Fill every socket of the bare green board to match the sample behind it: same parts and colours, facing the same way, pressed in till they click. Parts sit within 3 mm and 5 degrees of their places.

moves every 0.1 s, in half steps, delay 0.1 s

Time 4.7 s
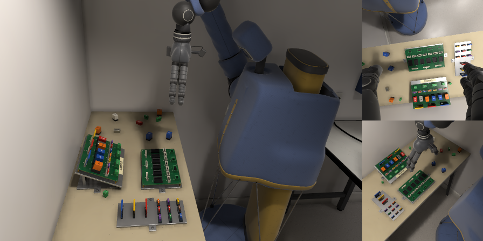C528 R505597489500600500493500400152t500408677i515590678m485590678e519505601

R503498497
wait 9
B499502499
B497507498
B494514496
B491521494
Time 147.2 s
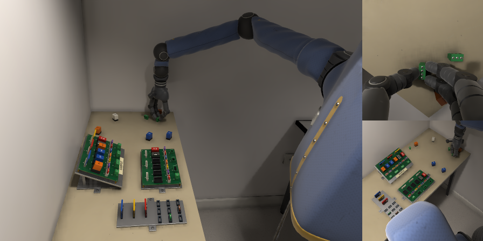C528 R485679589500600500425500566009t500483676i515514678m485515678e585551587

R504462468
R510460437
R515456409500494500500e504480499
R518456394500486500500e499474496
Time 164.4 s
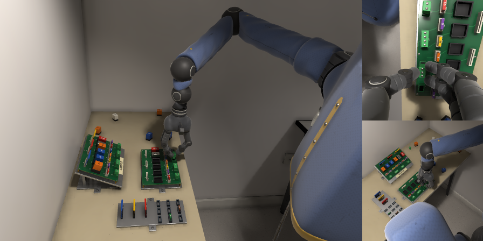C528 R507669493497600500401497487008t500483676i515514678m485514678e565546576

R497508497499494496500
R499512498499496496500
R500510497
R502506499
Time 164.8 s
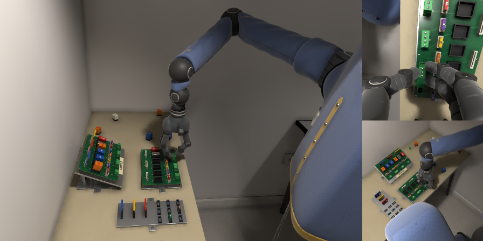C528 R506671493499600499401499484008t500483676i515514678m485514678e563547576

hold
hold
R500508497t500513494i500492497m500492497
R500512497t500521490i500485494m500486494
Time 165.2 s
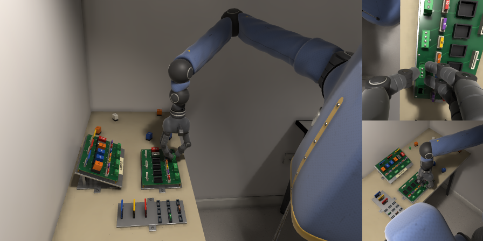C528 R506671493499600499401499484008t500483676i515513677m485513677e564547576

R502516499t500528486i500481492m500481492
R500518500t500527486i500480491m500480491
R499522498
R499524498
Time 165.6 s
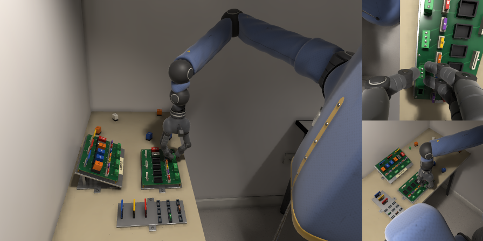C528 R507672493499600499401498484006t500483676i515512676m485512676e564548576

R500524500i500481492
hold
hold
R502512499t500524489i500484494m500485494
R502500499t500521492i500487496m500487496e502496499
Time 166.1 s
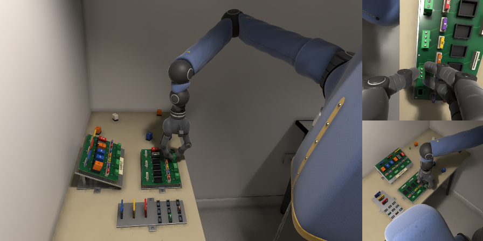C528 R507672493499600499401498484006t500483675i515512676m485511676e563548576

R500488497t500519492i500488496m500488496
R502480496t500517493i500489496m500489496
R502480496t500515494
Ri500489496
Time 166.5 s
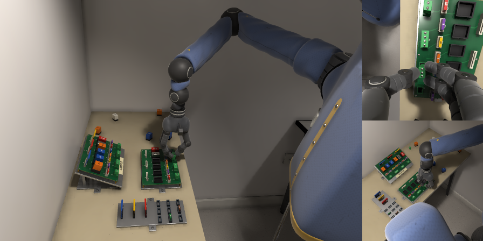C528 R506670493499600499401499484007t500483676i515513677m485513677e564546576

R503496497t500514495m500489496
Ri500490496
hold
Rt500513494
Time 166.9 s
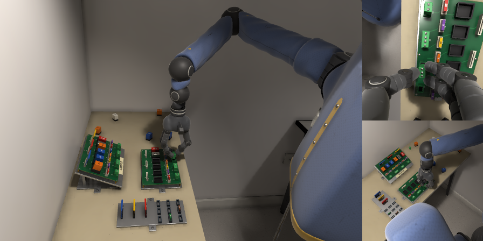C528 R507669493499600499401499484007t500483676i515513677m485513677e564546576

R500500497501500502500
R500506497504502505500m500490496
R499510496504502505500t500513495
R500512497
R500508497501500502500
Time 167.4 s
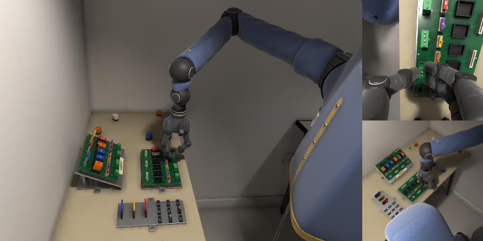C528 R506671493497600501401497485007t500483676i515513677m485513677e563546576

hold
hold
R500498497
R500492497
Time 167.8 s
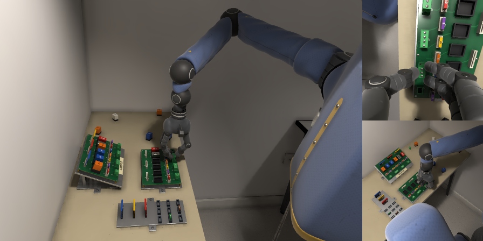C528 R506671493496600501401496485007t500483676i515512677m485513677e563547575

R502488496
R503484497
hold
hold
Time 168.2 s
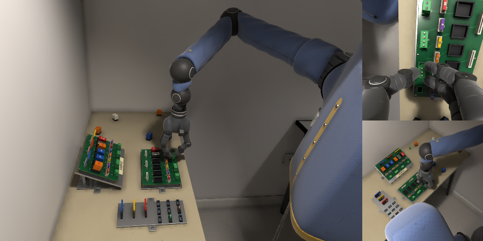C528 R506670493496600501401496485007t500483676i515512677m485513677e563546576

R500498497
hold
hold
R500500497508502501500e480488485
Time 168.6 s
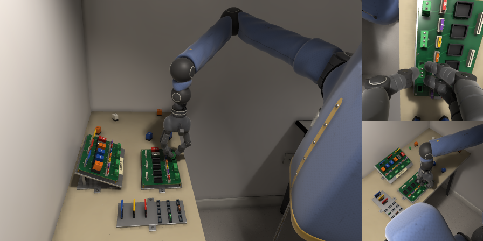C528 R506669493496600501401496485007t500483676i515512677m485513677e563546576

R500504497516502500500i500491497e455468465
R499510496516502500500e452468462
R502514496511502501500e466480471
R502508499506500501500
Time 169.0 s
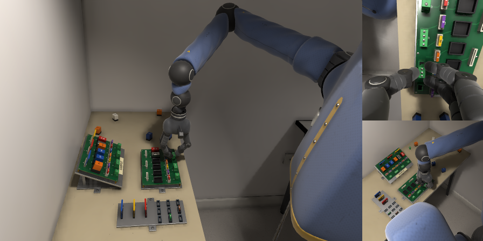C528 R506671493496600509401498486007t500483676i515513677m485513677e556541570

hold
R503506500502500499500
hold
hold
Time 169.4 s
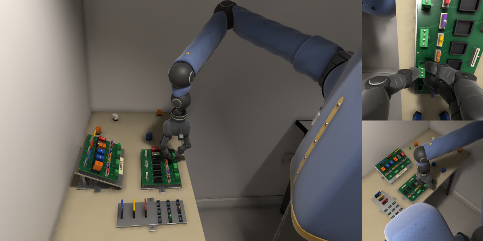C528 R506671493496599511401498486007t500483676i515512677m485513677e554539568

R502500499
R502494499
R502490499
R503486497
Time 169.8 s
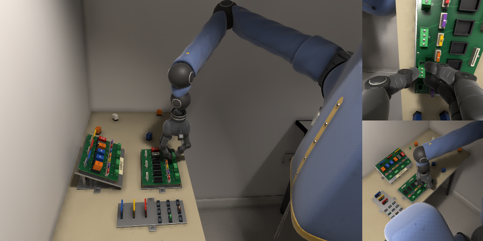C528 R506671493496599512401498486007t500483676i515512677m485513677e554539568

R502488496
hold
hold
hold
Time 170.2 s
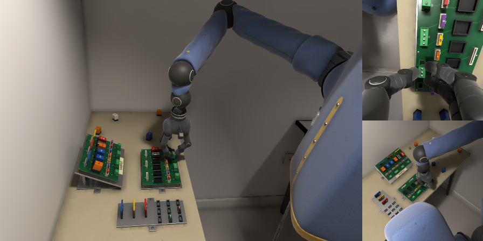C528 R506669493496599512401498486007t500483676i515513677m485513677e554538568

R499498498496502493500
R499500498492502484500
R499500498491504479500
R497500500491504479500
